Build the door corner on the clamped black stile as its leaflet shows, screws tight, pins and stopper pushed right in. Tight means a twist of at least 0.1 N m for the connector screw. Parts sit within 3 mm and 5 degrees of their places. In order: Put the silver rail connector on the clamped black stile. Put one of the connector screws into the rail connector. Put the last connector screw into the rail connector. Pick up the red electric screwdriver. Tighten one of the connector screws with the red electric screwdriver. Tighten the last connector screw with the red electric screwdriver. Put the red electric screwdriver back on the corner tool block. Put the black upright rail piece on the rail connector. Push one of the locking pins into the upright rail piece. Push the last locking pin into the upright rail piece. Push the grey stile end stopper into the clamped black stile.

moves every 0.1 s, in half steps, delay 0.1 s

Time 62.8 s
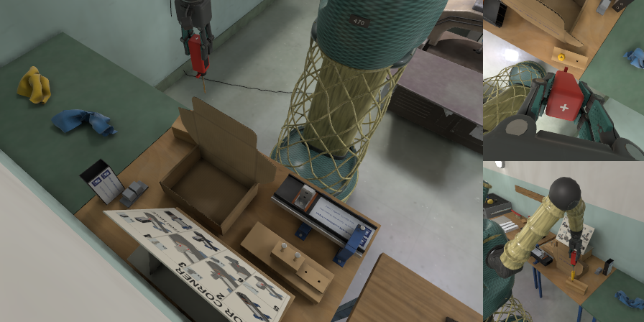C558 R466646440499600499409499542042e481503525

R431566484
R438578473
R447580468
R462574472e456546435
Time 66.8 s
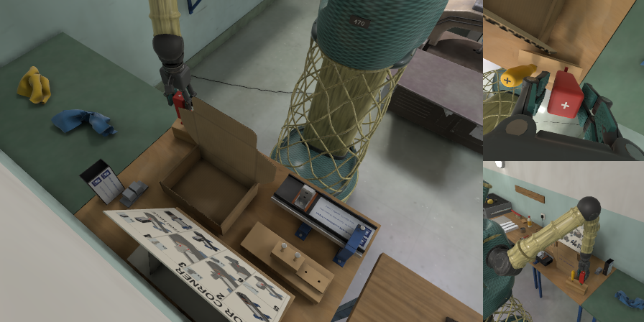C558 R448696436500600500409500542059e456531488

R496426495500492500500e511468568
R486416486500482500500e504476579
R474418474500472500540e496492578
R456436458500460500540e481518559
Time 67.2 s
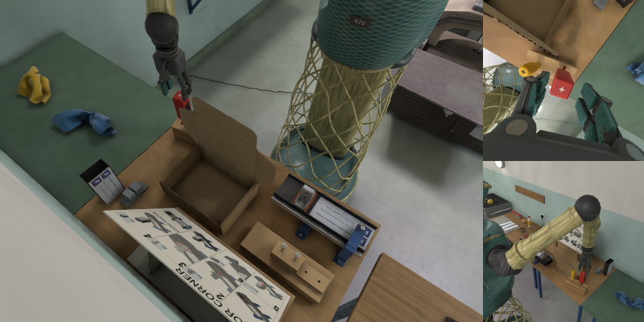C558 R445680434499600499406499533059e458525502

R441458442502450499539e467540532
R428484429502452499500e458556498
R422504422500460500500e456562471
R418520417500470500500e462564449
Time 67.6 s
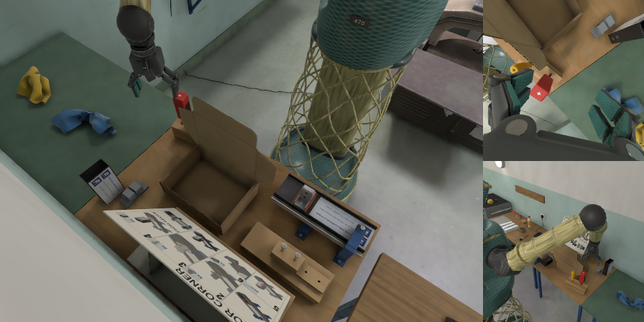C558 R432672421500600500400500499104e452532509

R419530414500480500500e468566434
R421538414498480501500e471570428
R421542414498474501500e473574427
R421546414498464501500e475580428
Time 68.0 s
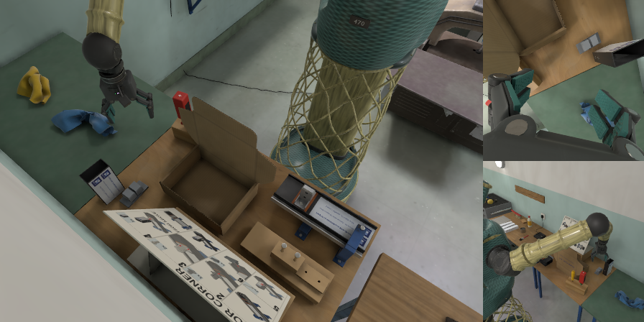C558 R414679403501600501402501481104e445547496

R421548414497454502500e478588428
R424550415497446502500e483592427
R427548415497444502500e489596425
R434542424498448501500
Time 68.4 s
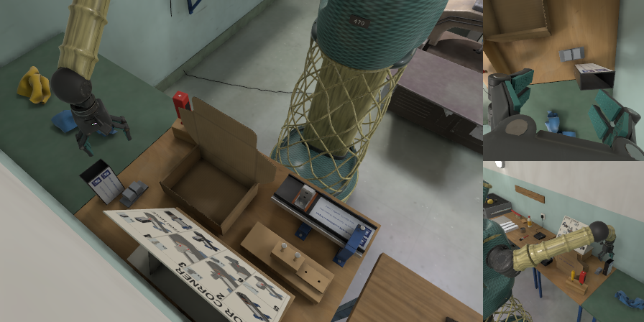C558 R395690382501600501418501443104e439571475

R444538437498456501500
R461526452497468502500
R476516470497480502500
R489508486498490504500
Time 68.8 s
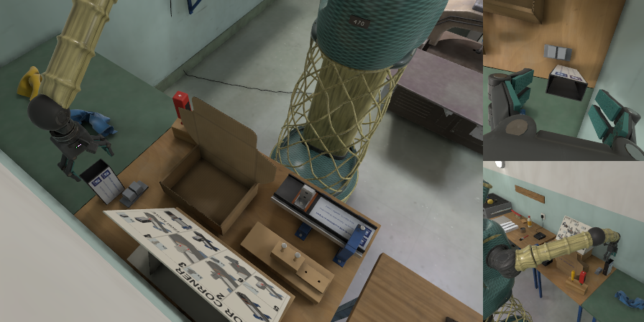C558 R386696372501600501434501425104e440583465

hold
hold
hold
hold
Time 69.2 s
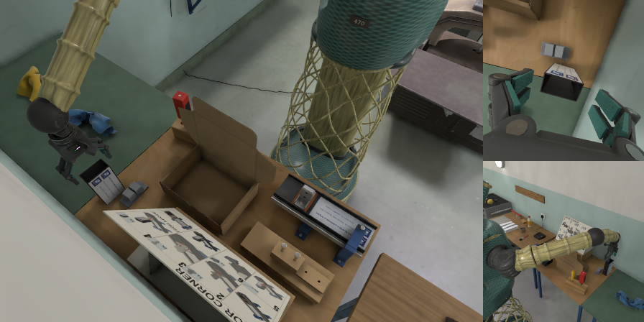C558 R385696371500600500436500423104e440585463

R501510502
R498522504
R497538505
R497550505
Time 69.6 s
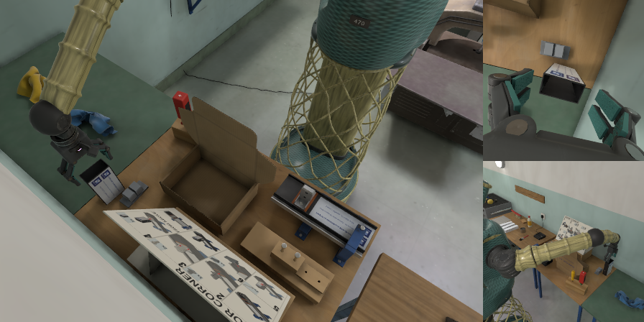C558 R384700372500600500436500423104e440587463

R500554503
R501548502
R503534500
R503522500
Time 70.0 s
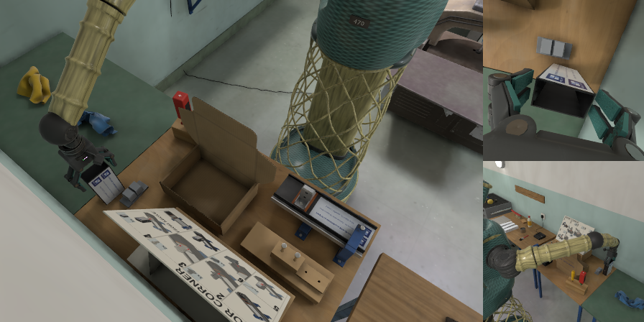C558 R384711372500600500436500423104e440594461

R502510499
hold
hold
R501498502499500498460
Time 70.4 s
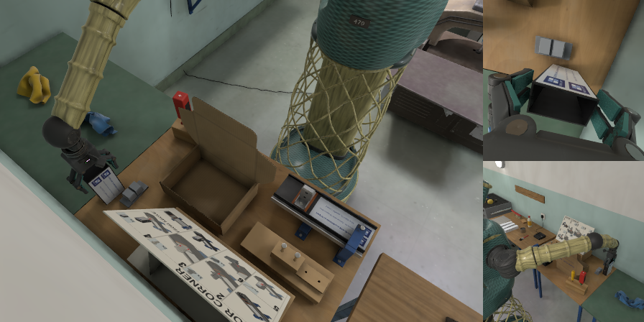C558 R384713372500600500436500423104e440596460

R501498502499500498460
R503498500500500500460
R502498499501500502460
R502500499500500500490e498504504
